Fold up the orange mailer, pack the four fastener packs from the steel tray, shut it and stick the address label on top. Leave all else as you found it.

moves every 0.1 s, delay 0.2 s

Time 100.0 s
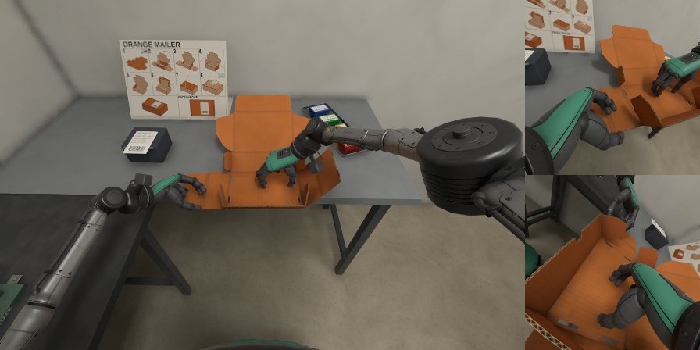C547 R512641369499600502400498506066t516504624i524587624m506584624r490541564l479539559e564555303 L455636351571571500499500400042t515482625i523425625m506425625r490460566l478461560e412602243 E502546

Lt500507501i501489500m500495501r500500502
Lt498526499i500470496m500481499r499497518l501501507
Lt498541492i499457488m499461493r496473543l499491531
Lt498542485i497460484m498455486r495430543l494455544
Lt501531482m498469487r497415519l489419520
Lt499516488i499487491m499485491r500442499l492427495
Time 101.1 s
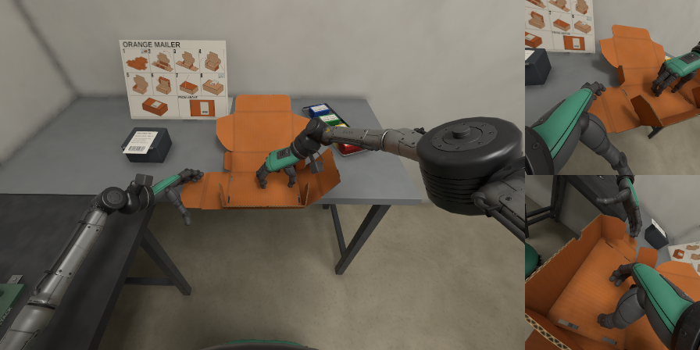C547 R512641369499600502400498506066t516504624i524587624m506584624r490541564l479539559e564555303 L455636351571571500499500400096t515536607i521370607m504371609r488375607l470379588e412602243 E502546

L505487550492497497500l499498498
L507487549492497497500
L512489543493498498500
L518492534495498498500
L524497520
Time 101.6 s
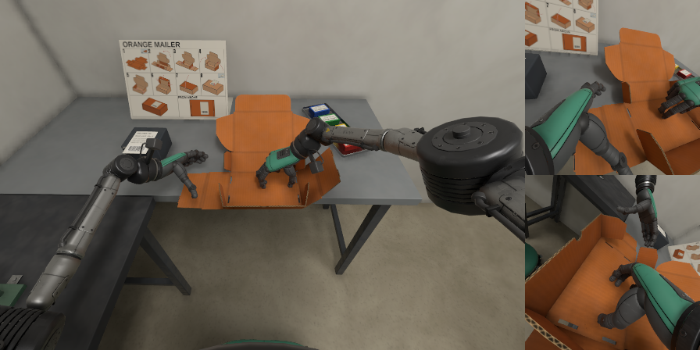C547 R512641369499600502400498506066t516504624i524587624m506584624r490541564l479539559e564555303 L458629369574567495502490401096t515537606i521370607m504370608r488369604l469375583e415599261 E502546

L528501508
L526503502
L522503502
L519502502
L519502502
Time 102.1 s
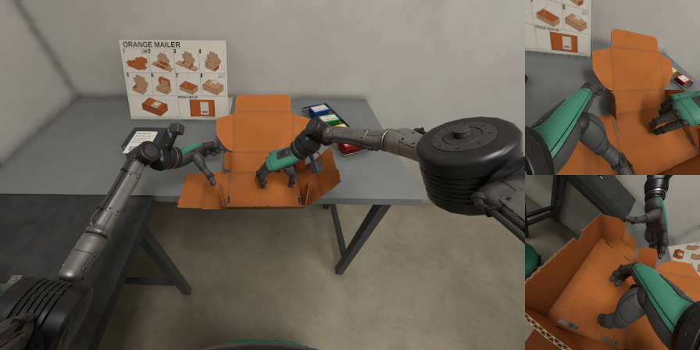C547 R512641369499600502400498506066t516505624i524587624m506584624r490541564l479539559e564555303 L470627375575566493503487401096t515537606i521370607m504370608r488369604l469375583e422598271 E502546

L514503500499500500500
L507503499
L503503496
L501503493
L500502489500501500500
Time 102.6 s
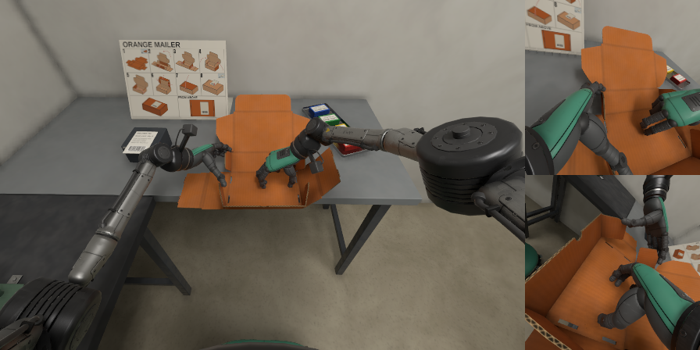C547 R512641369499600502400498506066t516504624i524587624m506584624r490541564l479539559e564555303 L476627374575566493503486401096t515537606i521370607m504369607r488369604l469375583e425599270 E502546

L500500487501501500500i499501501
L500501486502500500500m501501501
L500501486i498502501
L501502486i497502501
L501503486
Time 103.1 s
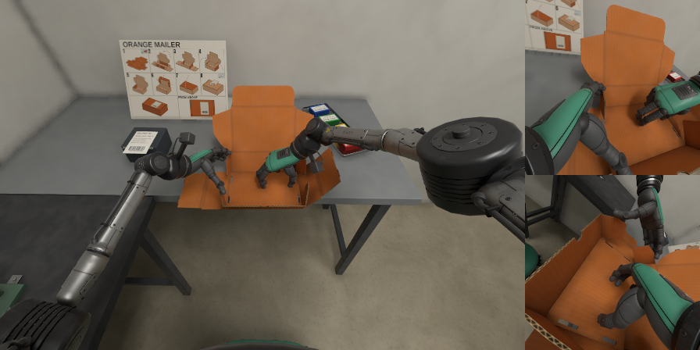C547 R512641369499600502400498506066t516504624i524587624m506584624r490541564l479539559e564555303 L476627367574567496504490401096t515537606i523369606m504369608r488369604l469375583e423601263 E502546

L501504486498501500500i497502501m501502501
L500505486497501500500
L501509489499500500500
L502512492502498500500i497502501
L504515497503496500500
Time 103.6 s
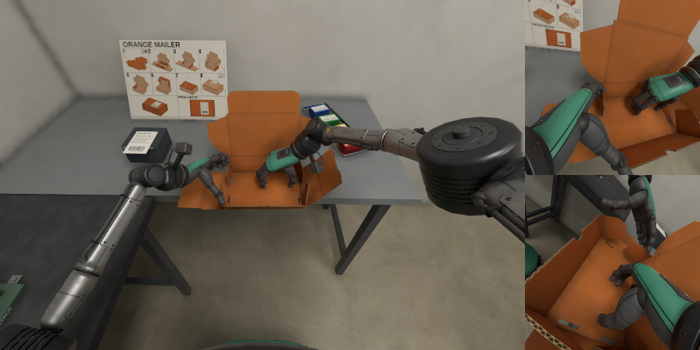C547 R512641369499600502400498506066t516504624i524587624m506584624r490541564l479539559e564555303 L476627358574567495503489401096t515537606i522370607m504369608r488369604l469375583e420603256 E502546

L504515500503495500500i496501501
L503512502
Li493502502m501503502
hold
Li491503502
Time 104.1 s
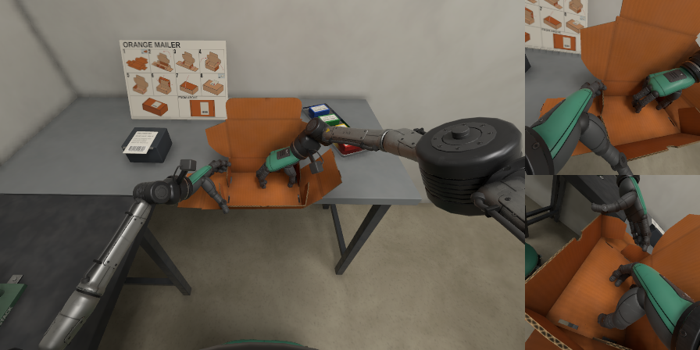C547 R512641369499600503400498506066t515505624i524587624m506584624r490541564l479539559e564555303 L478631357574567505509497400096t515537606i525369606m504369608r488369604l469375583e421605249 E502546

Lt499499501i491504502
Lt485491506
Lt484479512i491503501
Lt487475513
Lt488474511
Lt486469508i493502501m503504502
R502519499499499499500 Lt484466504m503505502
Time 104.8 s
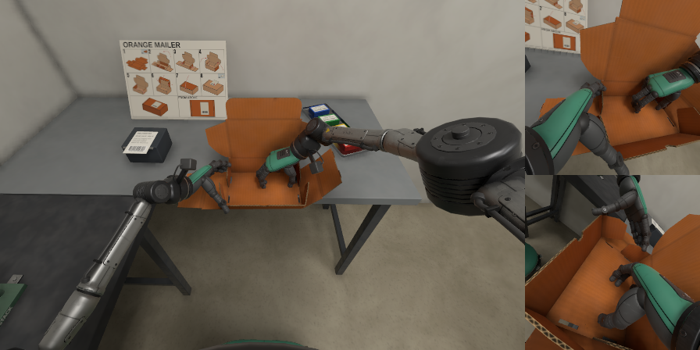C547 R512641369499600503400498506066t515505624i524587624m506584624r490541564l479539559e564555303 L478630356574567504509496400096t507529614i523370607m502368608r488369604l469375583e421605249 E502546

Lt487464503i493503501m503503502
Lt492466504
hold
Lt503486504
Lt501486502
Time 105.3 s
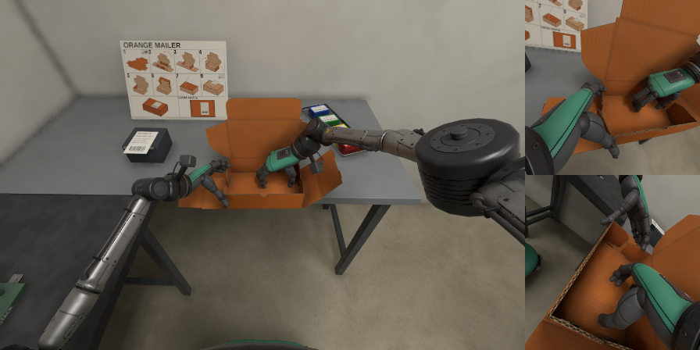C547 R512641370499600503400498506066t515505624i523587625m506584625r490541564l479539559e564555303 L477630356574568503509494401096t494495621i524372608m503369608r488369604l469375583e421605250 E502546

Lt499482502i491501500
Lt498479501
R502517499 Lt499476500m503503502
R502509498 Lt499476499
R502499497 Lt498475498i490502500m503505503
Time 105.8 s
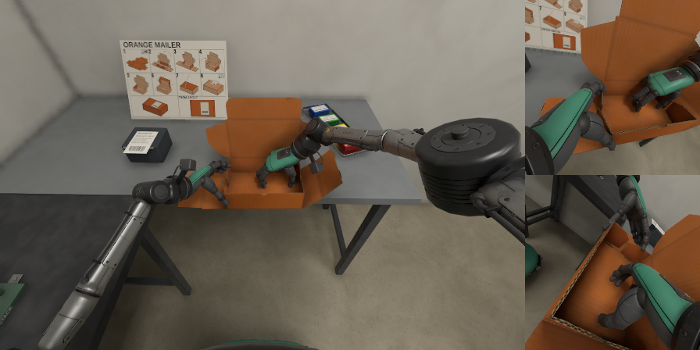C547 R512641370499600503400498506066t515505624i524587625m506584625r490541564l479539559e564555303 L478631356574567504509496400096t493489623i524371608m503369608r488369604l469375583e421605249 E502546

R502486496499500499500
R501471498t501500500
R501458499t501499500m500501500r500500502l500500501
R504454499502500501500
R514454498507500504500t500499500
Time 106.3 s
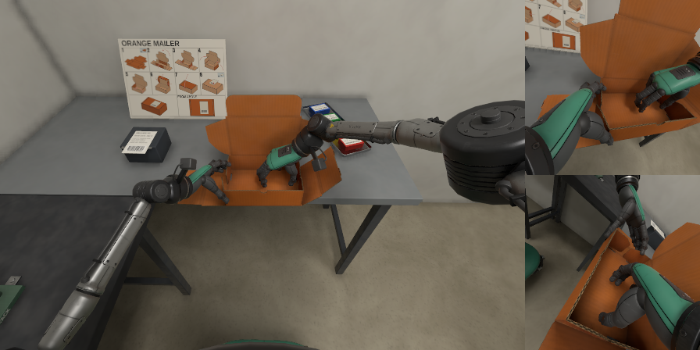C547 R512637366499600502400499506064t514508624i523587625m506586625r490541564l479539559e570548302 L478631356574567504509495401096t491480623i524370607m503365606r488369604l469375583e421605248 E502546

R524458497512499507500
R532464495515498509500
R537471494516498509500
R544483494516499509500
R549494493514500508500
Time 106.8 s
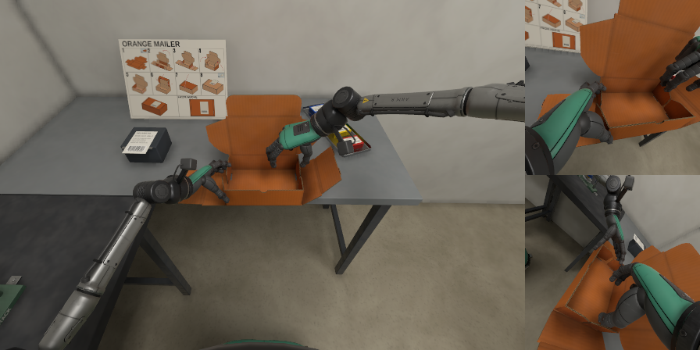C547 R519614366493599515400493505065t515507624i523587625m506587625r490541566l479539560e590533296 L478631356574567503509495400095t491478623i523370607m503365606r488369604l469375583e421605248 E502546

R553505493512500507500
R554508493511500507500
R554510494511500507500
R551511494511500507500
R545516495510500506500
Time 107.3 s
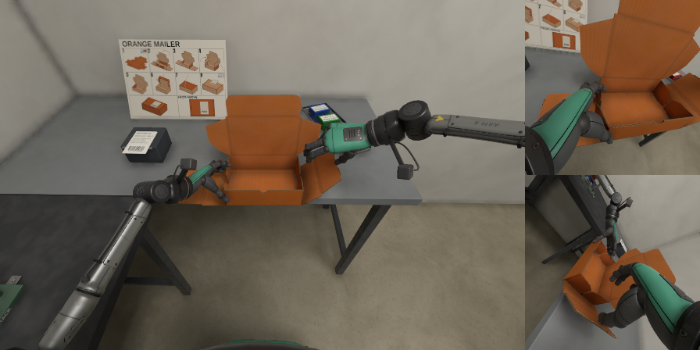C547 R545609363480589541402478500065t515507624i523587625m506587625r490541566l479539560e613539277 L478631356574567504509495401095t491478623i523370607m503365606r488369604l469375583e421605248 E502546

R535522495509500504500
R518528497507500503500
R505530499504501502500
R498521500
R498509501
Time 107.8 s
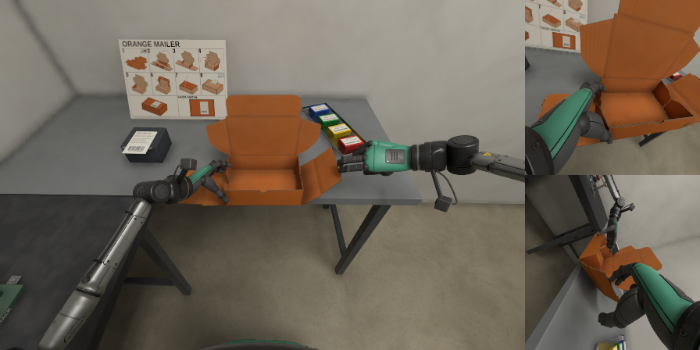C547 R565615360473579555405470496066t515506624i523587625m506587625r490541566l479539560e620549265 L478631356574567504509495401095t491478623i523370607m503365606r488369604l469375583e421605248 E502546

hold
hold
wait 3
R500499501
hold
hold
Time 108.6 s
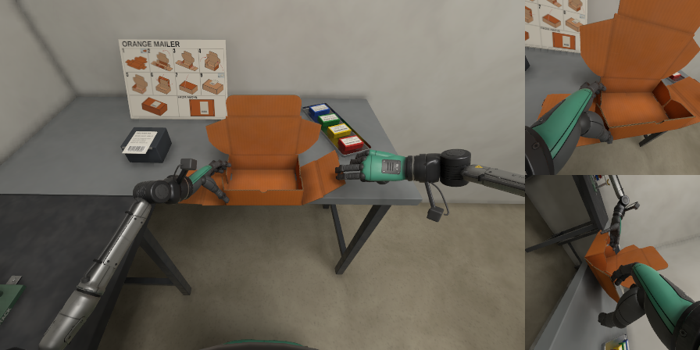C547 R565622359473578557405469496066t515506624i523587625m506587625r490541566l479539560e619552265 L478631356574567504509495401095t491477623i523370607m503365606r488369604l469375583e421605248 E502546

R499501501
hold
Rt500501500i500498500m500499500
R495500505t500505500i500494500m500495500
R487499512499500499500
R480497516t500505500i500494500m500495500e490496519
R477495516499499498500t500504500m500495500e490495518
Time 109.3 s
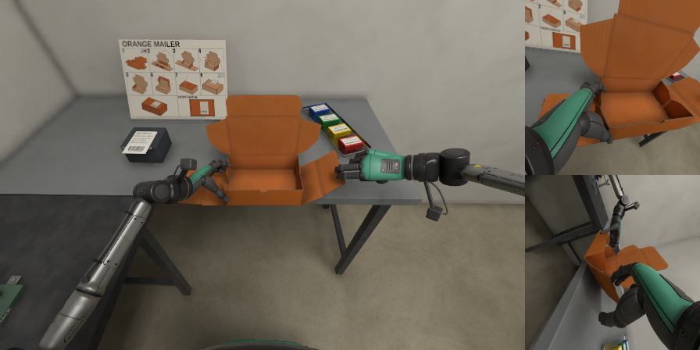C547 R563622360473578557405469496060t515509624i523583625m506584625r490541566l479539560e619552266 L478631356574567504509495401095t491477623i523370607m503365606r488369604l469375583e421605248 E502546

R476493513499499498500t500501500i500499500m500499500e491495516
R475492511499499498500t500513499i500494500m500494499r500500498l500500499
R474490509499498498500t500502500i500499500m500499500r500499500l501500500
R474490508499498498500t500509499i500495500m500494499r500500499l500500499
R474490507499499498500t500496500i500502500m500502500r500500501l500500501
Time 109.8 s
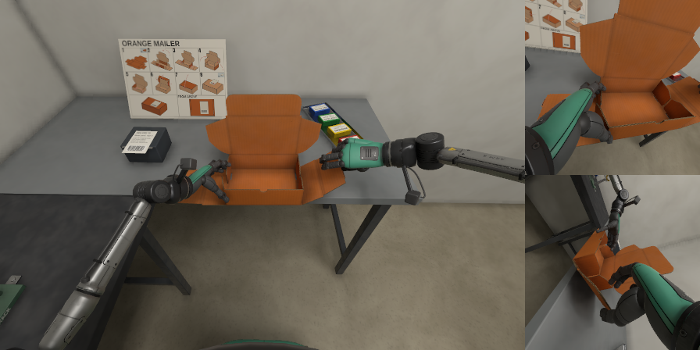C547 R552618366474579555404472496045t515518624i523577625m506578625r490541565l478539559e614550274 L478631356574567504509496401095t491477623i523370607m503365606r488369604l469375583e421605248 E502546

R475492507499499498500
R474494506499499498500
R475498506500499497500
R476500505500500496500
R478502504500501496500
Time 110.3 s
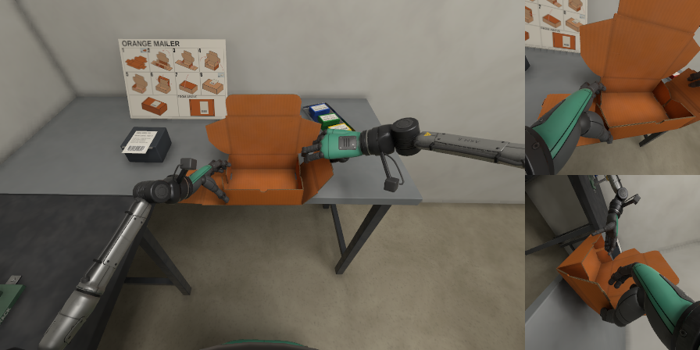C547 R539614369476581553403475494048t515515624i523578625m506579625r490540566l478539560e609546280 L478631356574567504509496401095t491477623i523370607m503365606r488369604l469375583e421605248 E502546

R480504503500501495500
R483507502499501494500
R484510502499502493500
R485513502500503491500
R487516501500504490500
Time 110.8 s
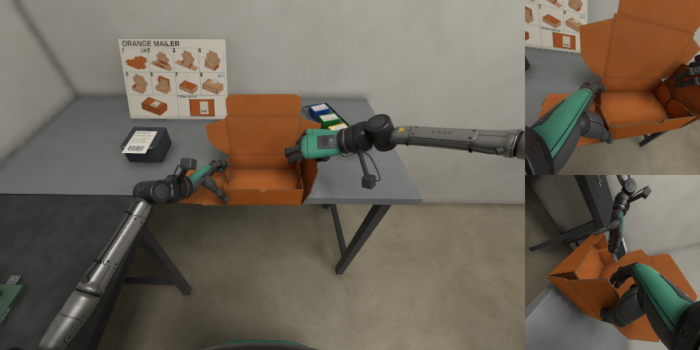C547 R529616371483583553402483495050t515514624i523578625m506579625r490540566l478539560e603542287 L478631356574567504509496401095t491477623i523370607m503365606r488369604l469375583e421605248 E502546

R490517500500504490500
R493517500500503492500
R495517500500502493500
R496516500500501495500t500503500
R496516500500501496500t500503501
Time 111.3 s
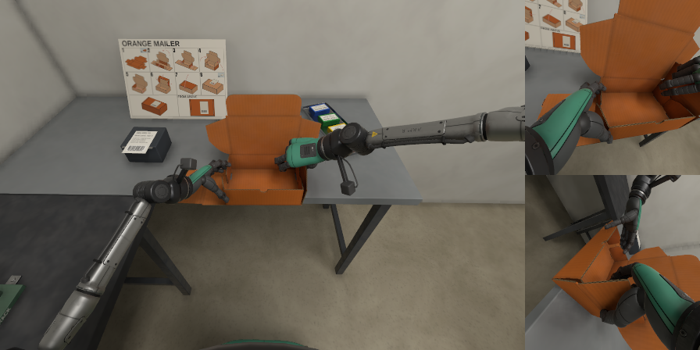C547 R524623370499584554400498501051t515513624i523578625m506579625r490540566l478539560e593534294 L478631356574567504509496401095t491477623i523370607m503365606r488369604l469375583e421605248 E502546

R497513500499501497500t500505501l501500500
Rl501499500
R500511500t502509500
Rt502510499
R501510500501500501500t503511499
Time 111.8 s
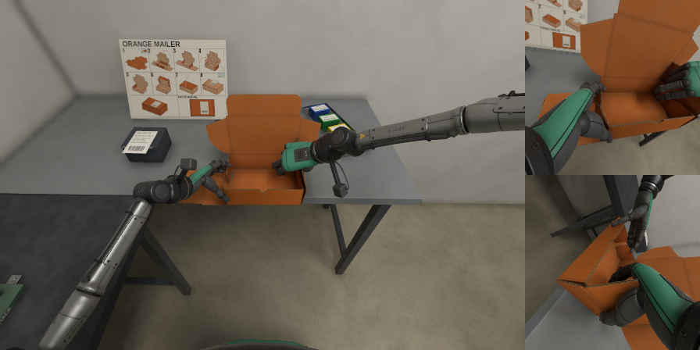C547 R523626371505585553400504502055t513509625i523578625m506579625r490540566l478540559e587531298 L478631356574567504509496400093t491476623i523370607m503365606r488369604l469375583e421605249 E502546

Rt503512499
Rt503513499l502498501
R499506500t503506500i500507500m500506500
R499499501500500501500t503505500
R500489500500500503500t503504500
R502477500501500505500t502504500
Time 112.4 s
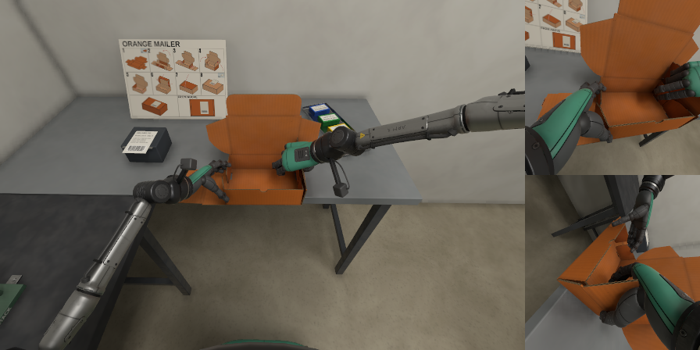C547 R524626370506585552400505502054t514511624i523580625m506580625r490540566l479540559e587531298 L478631356574567504509496400093t491476623i523370607m502365606r488369604l469375583e421605248 E502546

R508469498501500508500t501502500
R516465497501499511500
R526467497501498513500t499496500l500501500 Lt499482496
R536470497501498513500t498495500l499501500 Lt498478494i491500499
R544479496500498512500t498495500 Lt497478493i492498497
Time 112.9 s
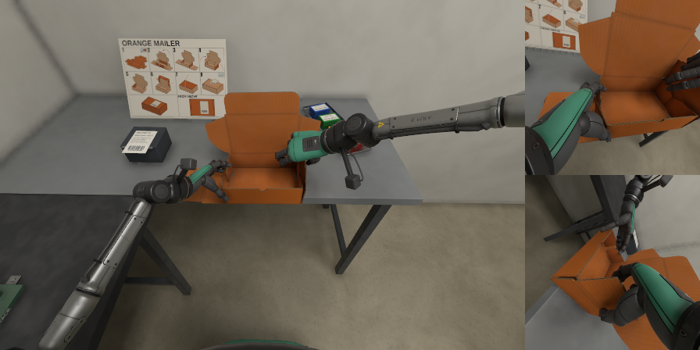C547 R525617369499585553400498501056t517514625i523585625m506585625r490540566l480538560e597529291 L478631356574567504509496400091t489474623i523371607m503365606r488369604l469375583e422605248 E502546

R549491496500498510500 Lt499484495i493496496m504509505
R550501495501499508500 Lt501489497i494494495
R551505494501500507500 Lt502496500i495494496
R551506494501500506500
R551507494501500506500
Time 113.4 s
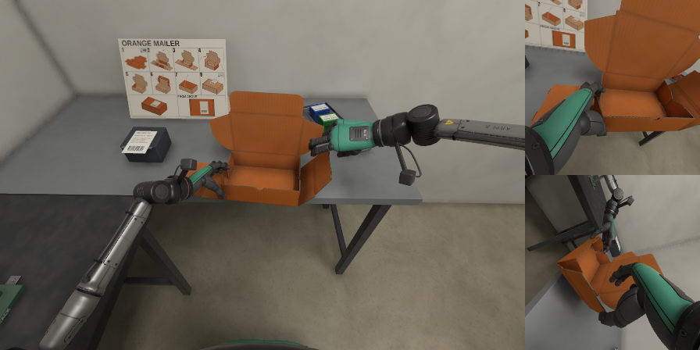C547 R548606366480581554403478497061t515509625i523585625m506585625r490540566l479539560e614539275 L478631356574567503509495401074t486458618i520372608m503365606r488369604l469375583e421605248 E502546

R540506496501500505500
R521504498
hold
hold
hold
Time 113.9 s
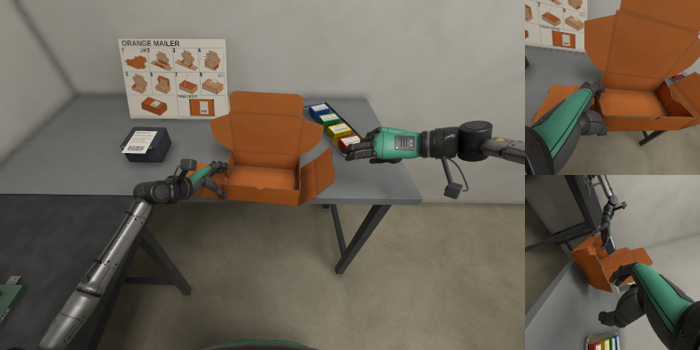C547 R568608364473578556405469497061t515508625i523585625m506585625r490540566l479539560e620544266 L478632356574567503509495401075t487458619i520371608m503365606r488369604l469375583e421605248 E502546

hold
R500500500
hold
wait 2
R479496504495502498500t500498500i500502501m500502501
R458493507490503495500
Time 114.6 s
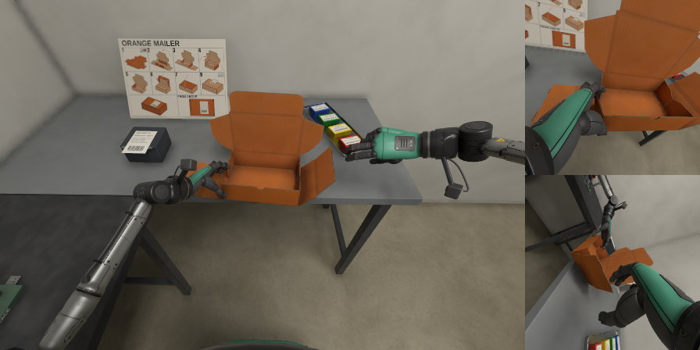C547 R568608363473578556405469497061t515508625i523585625m506585625r490540566l479539560e620544266 L478632356574567503509495401075t487458619i520371608m503365606r488369604l469375583e421605248 E502546

R443490509488503494500i500502500m500502500e481476531
R444491509488503493500
R445490509488504493500
R446492509487504494500
R448498509486504494500
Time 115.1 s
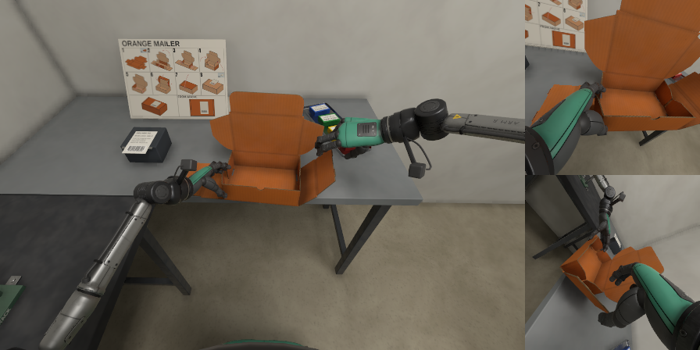C547 R547605367482589543403477506065t515507625i523587625m506587625r490540566l479539560e613537276 L478632356574567503509495401074t487458619i520371608m503365606r488369604l469375583e422605248 E502546

R452507509486503494500
R458519509486502494500
R465528509486502494500
R468533509486502494500
R471534508486501495500
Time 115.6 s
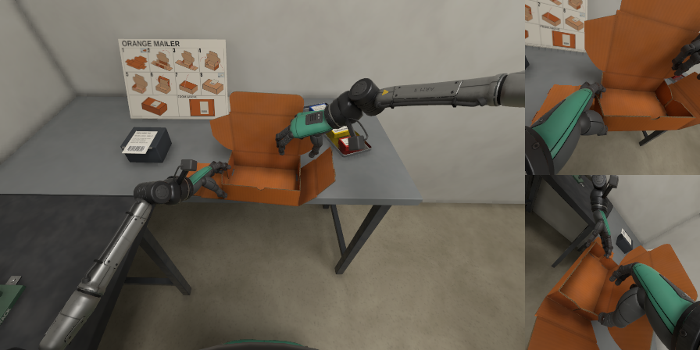C547 R523609370493598520402490514066t515507625i523588625m506587625r490540566l479539560e592528294 L478632356574567503509495401074t488457619i520371608m503365606r488369604l469375583e422605248 E502546

R477536506490501496500
R485538504494501498500
R493540502498500499500e480538501
R498540501e487540497
R501535501
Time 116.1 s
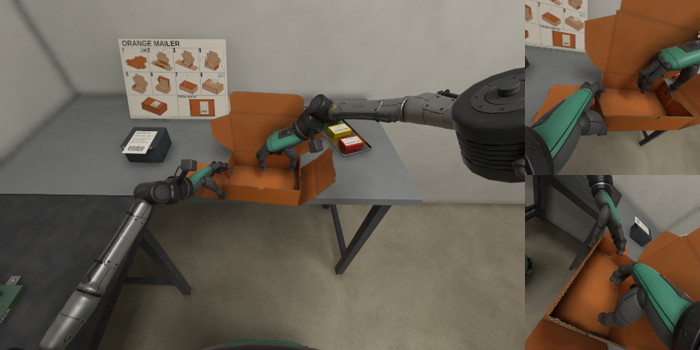C547 R512628372499600502402499517066t515507625i523588625m506587625r490540566l479539560e569541303 L478632356574567503509495401075t488458619i520371608m503365606r488369604l469375583e422605248 E502546

R500527501
R499518501
R499512500
R501514499
R501517499
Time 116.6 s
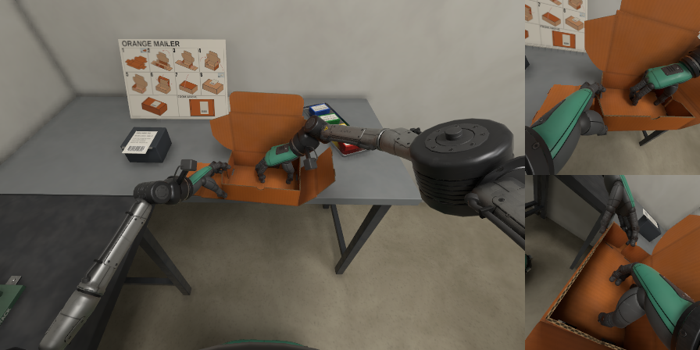C547 R511640373499600502401498517065t515506625i524586625m506587625r490540566l479539560e562556302 L478632356574567503509495401074t488457619i520371608m503365606r488369604l469375583e421605248 E502546

R501518499m500501501 Li494497497
hold
R502518499i500503501
Ri500504501m500502501
Rt500502500 Li494498498
